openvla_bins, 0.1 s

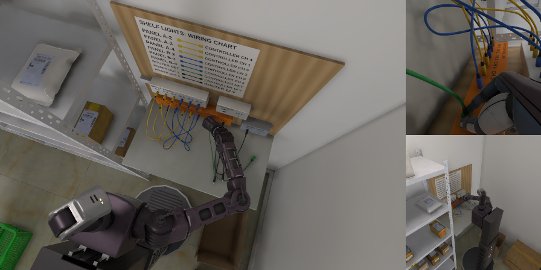R 43 -69 1112, 23 -34 91, -92 -38 9, 3, tips 13 28 105, 14 49 106, 6 38 53, -9 36 47, -19 35 43. Base. Camera 1977, 1 -33 -94

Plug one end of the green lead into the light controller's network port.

128 128 128 128 128 128 0 126 118 131 126 137 131 128 128 128 128 128 128 128 128 128 128 128 128
